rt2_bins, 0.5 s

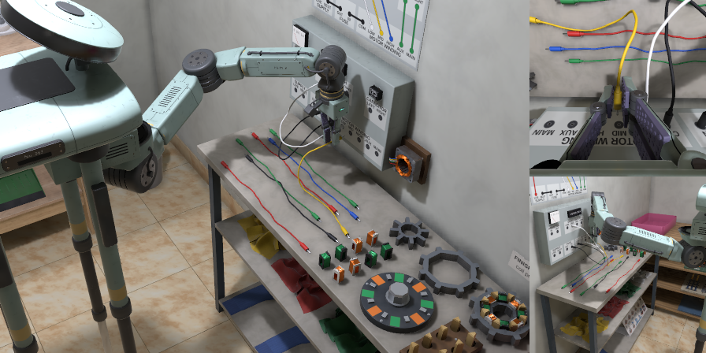R 794 -95 170, 12 -1 -99, 0 100 -1, 10. Base. Camera -186 -1264 1223, 42 66 -62, 85 -53 1

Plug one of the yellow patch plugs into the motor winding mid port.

0 131 129 128 128 128 128 255 128 128 128
